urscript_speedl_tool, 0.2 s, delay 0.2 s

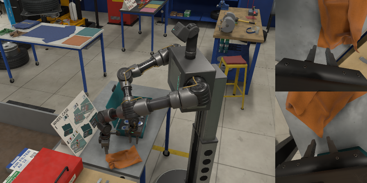R -47 1275 1330, 0 100 0, -97 0 23, 37. L -226 1279 1253, 0 100 0, 1 0 -100, 31. Base. Camera 2168, -1 54 84, 100 2 0

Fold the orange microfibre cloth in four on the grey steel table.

speedl(in_tool([0.001, 0.000, 0.017, 0.03, -0.01, -0.21]), a=5) # right
rq_move(170) # right
speedl(in_tool([0.000, 0.001, 0.018, 0.00, 0.00, 0.00]), a=5) # left
rq_move(183) # left
set_base([0.000, 0.000, 0.00])
